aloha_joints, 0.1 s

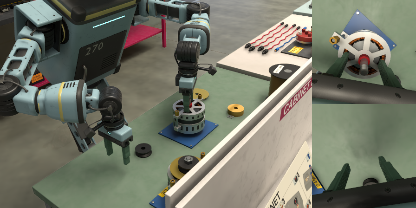R joints 94 56 -78 102 77 -86 -46, 496 -318 62, 0 0 -100, -100 -1 0, 68. L joints 114 10 -94 76 -92 86 -87, 542 10 120, 0 1 -100, 44 -90 -1, 70. Torso joints 410. Base. Camera 1195 -890 784, -58 64 -51, 76 65 -5
[1.983, 0.168, -1.643, 1.335, -1.600, 1.493, -1.515, 0.63, 1.638, 0.984, -1.362, 1.778, 1.337, -1.494, -0.800, 0.62, 0.410, 0.000, 0.000, 0.000]

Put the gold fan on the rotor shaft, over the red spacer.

[1.998, 0.174, -1.633, 1.343, -1.589, 1.507, -1.515, 0.63, 1.638, 0.984, -1.362, 1.779, 1.337, -1.494, -0.800, 0.62, 0.410, 0.000, 0.000, 0.000]
